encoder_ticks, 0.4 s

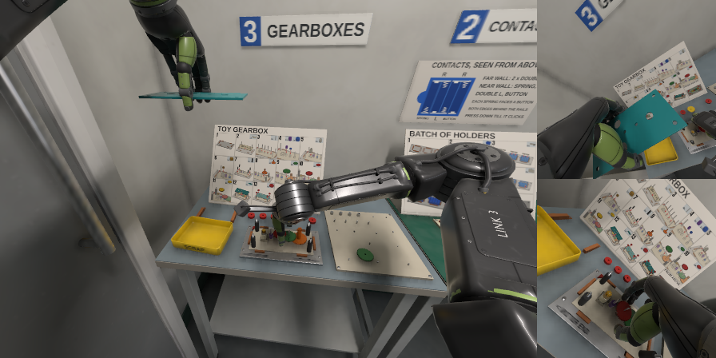R joints 116 54 -116 127 60 -82 98, 456 -241 34, 2 -3 -100, 92 -39 3, 44, tips 15 17 124, 24 76 125, 7 76 125, -10 40 66, -22 39 59. L joints 132 -11 -80 27 98 -91 19, 525 -85 394, -1 0 -100, -90 43 1, 76, tips 15 -2 125, 21 -94 126, 4 -93 125, -13 -94 122, -28 -95 107. Torso joints 258. Base. Camera 104 -41 444, 79 -37 -50, -42 -91 0
3370,2662,723,3492,2731,1117,3165,44,15,17,124,24,76,125,7,76,125,-10,40,66,-22,39,59,3546,1924,1133,2361,3162,1013,2267,76,15,-2,125,21,-94,126,4,-93,125,-13,-94,122,-28,-95,107,258,0,0,2048

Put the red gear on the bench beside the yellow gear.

3371,2662,724,3491,2731,1117,3165,33,16,22,124,24,74,125,7,74,125,-10,41,66,-21,39,60,3546,1925,1134,2360,3162,1013,2267,61,14,-16,125,21,-86,127,4,-93,125,-13,-91,122,-29,-95,107,258,0,0,2048
